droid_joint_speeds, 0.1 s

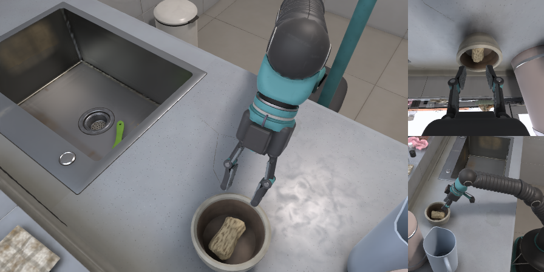R joints -20 28 41 -8 83 14, 712 201 922, 50 4 -87, -8 100 0, 42. Torso joints 134. Camera 950 299 1396, -48 -36 -80, -59 81 0

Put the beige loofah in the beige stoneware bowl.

[-0.01, -0.18, 0.15, 0.00, 0.03, 0.00, 0.56, 0.000]
